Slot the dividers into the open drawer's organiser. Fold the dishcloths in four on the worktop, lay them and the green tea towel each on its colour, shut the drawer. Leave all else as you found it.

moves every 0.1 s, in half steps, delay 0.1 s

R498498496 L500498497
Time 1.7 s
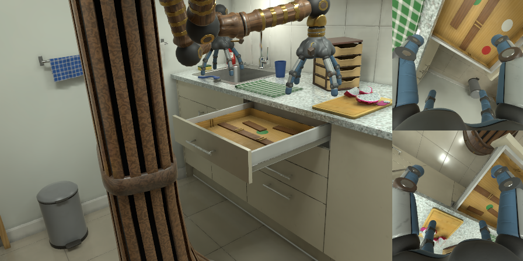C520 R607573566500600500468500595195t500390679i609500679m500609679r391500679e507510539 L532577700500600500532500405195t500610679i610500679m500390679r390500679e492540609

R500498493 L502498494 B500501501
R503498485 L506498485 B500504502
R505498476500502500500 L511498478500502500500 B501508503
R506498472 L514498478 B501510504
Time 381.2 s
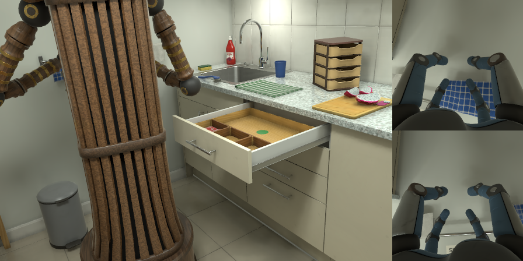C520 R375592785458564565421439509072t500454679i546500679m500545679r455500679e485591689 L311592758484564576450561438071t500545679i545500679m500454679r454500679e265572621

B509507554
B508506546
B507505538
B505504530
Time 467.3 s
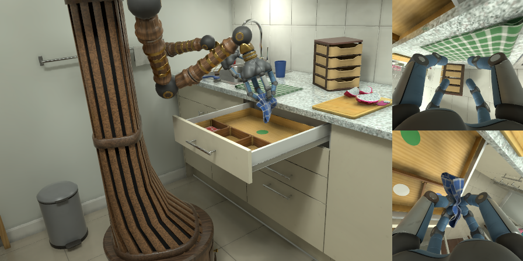C520 R569594603530594481515476404005t500486674i512501672m502511671r490495671e462580644 L571590729577564495454561565072t500546679i546500679m500454679r454500679e431553791

R470518446501526506500r526505481e507458552
R472520447501526506500e508480523
R474522451500524503500t500519487e507494508
R475522457500524503500i472499479e505498504
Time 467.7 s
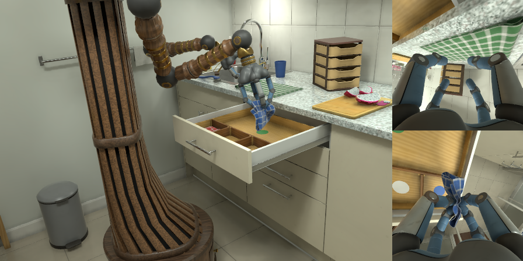C520 R563599592523595478497478402006t500486674i512501672m502511672r490495671e463571655 L571590729577564495454561565072t500546679i546500679m500454679r454500679e431553791

R478524466502522504500
R482526474503516502500m498473480
R485528479502512501500
R487530483500508500500
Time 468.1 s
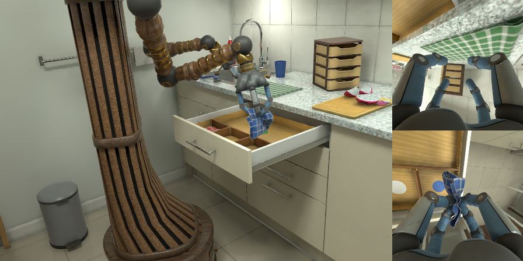C520 R558605584517596476481480404005t500486674i512501672m502511672r490495671e464571655 L571590729577564495454561565072t500546679i546500679m500454679r454500679e431553791

R489532485502506501500
R492530487502506501500
R494524491
R493520492500502500500
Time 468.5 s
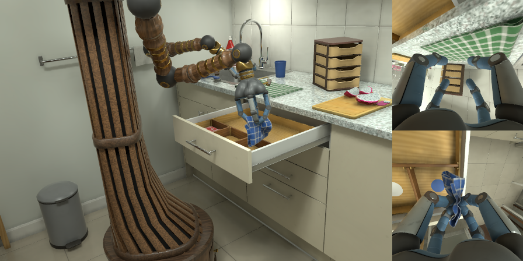C520 R556611581515596476477480405005t500486674i512501672m502511672r490495671e463571655 L571590729577564495454561565072t500546679i546500679m500454679r454500679e431553791

R494514495500502500500
R495508496
hold
hold
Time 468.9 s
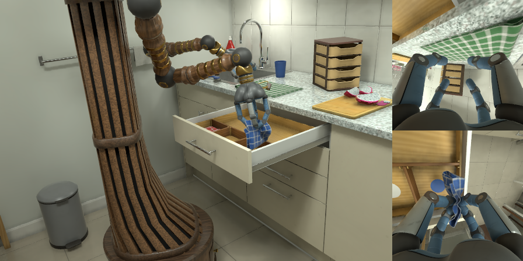C520 R555615581514596476476480405005t500486674i512501672m502511672r490495671e462571655 L571590729577564495454561565072t500546679i546500679m500454679r454500679e431553791

hold
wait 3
R500502497
R501504496
R502508491500502500500
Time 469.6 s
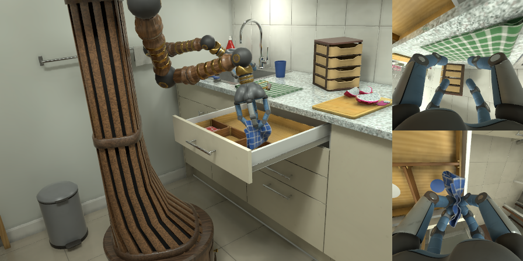C520 R555615581514596476476480405005t500486674i512501672m502511672r490495671e462572655 L571590729577564495454561565072t500546679i546500679m500454679r454500679e431553791

R503512490500502497500
R503516490
R502520491498500499500e493510490
R500524493498500499500
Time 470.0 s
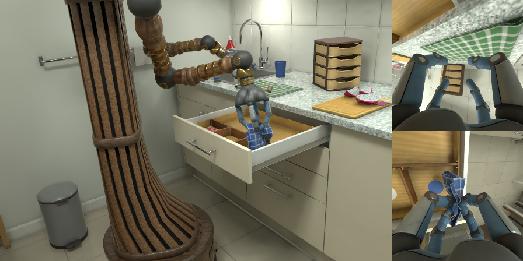C520 R556618579515596476475480405005t500486674i512501672m502511672r490495671e462572654 L571590729577564495454561565072t500546679i546500679m500454679r454500679e431553791

R500524493497500498500
R498526496498500499500
R494526501
R492524507503500500500
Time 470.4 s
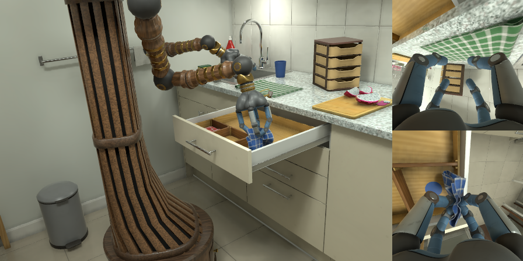C520 R556623578516595474475478406005t500486674i512501672m502511672r490495671e460573653 L571590729577564495454561565072t500546679i546500679m500454679r454500679e431553791

R488522509504500501500
R489518512503500502500
R488514516503500502500
R486512519503500502500e485494507
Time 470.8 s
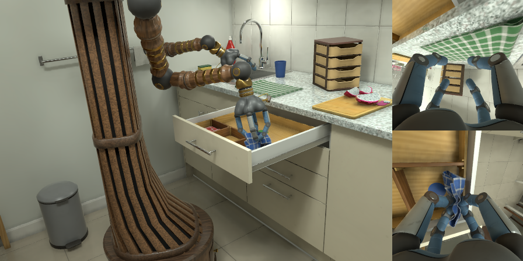C520 R555628580515596476475480405005t500486674i512501672m502511672r490495671e458573654 L571590729577564495454561565072t500546679i546500679m500454679r454500679e431553791

R485510521503500502500e484494505
R483510520503500502500
R483512520506500502500
R485512521506500502500
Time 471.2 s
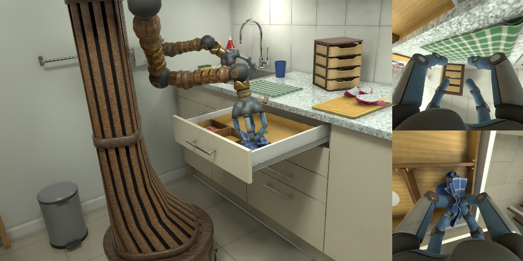C520 R552631585513597478475482405005t500486674i512501672m502511672r490495671e454571655 L571590729577564495454561565072t500546679i546500679m500454679r454500679e431553791

R486512519505500504500
R487514518
R487516515505500504500
R487516515505500504500
